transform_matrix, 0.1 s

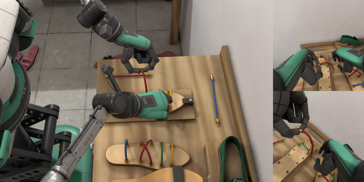R 538 -64 988, 8 17 -98, 95 29 12, 7, tips 17 31 107, 18 64 108, 6 44 74, -10 40 67, -21 39 60. L 507 24 1051, 14 -48 -87, -96 -27 0, 1, tips 18 -34 106, 19 -56 107, 6 -44 65, -10 -42 57, -22 -41 52. Base. Camera 511 -521 1813, -3 54 -84, 100 0 -3
right matrix: -0.308 0.948 0.077 0.538 0.942 0.292 0.166 -0.064 0.135 0.124 -0.983 0.988; gripper: 0.007; thumb: 0.017 0.031 0.107; index: 0.018 0.064 0.108; middle: 0.006 0.044 0.074; ring: -0.010 0.040 0.067; little: -0.021 0.039 0.060
left matrix: 0.229 -0.964 0.135 0.507 -0.835 -0.266 -0.482 0.024 0.500 -0.003 -0.866 1.051; gripper: 0.001; thumb: 0.018 -0.034 0.106; index: 0.019 -0.056 0.107; middle: 0.006 -0.044 0.065; ring: -0.010 -0.042 0.057; little: -0.022 -0.041 0.052
base: 0.000 0.000 0.000

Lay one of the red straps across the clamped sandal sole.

right matrix: -0.298 0.952 0.066 0.534 0.946 0.285 0.157 -0.062 0.131 0.109 -0.985 0.987; index: 0.017 0.063 0.108
left gripper: 0.000; thumb: 0.018 -0.037 0.105; index: 0.020 -0.052 0.105; little: -0.021 -0.040 0.053
